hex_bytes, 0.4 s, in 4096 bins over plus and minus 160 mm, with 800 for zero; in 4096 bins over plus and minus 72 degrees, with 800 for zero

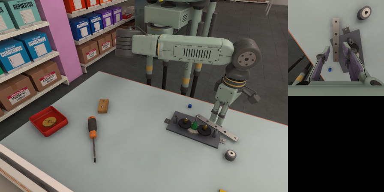R 280 449 440, 0 100 0, -73 0 -68, 37. Base. Camera 520, 0 63 78, 100 0 0

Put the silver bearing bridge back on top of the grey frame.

80280096A800800800B0E800800800
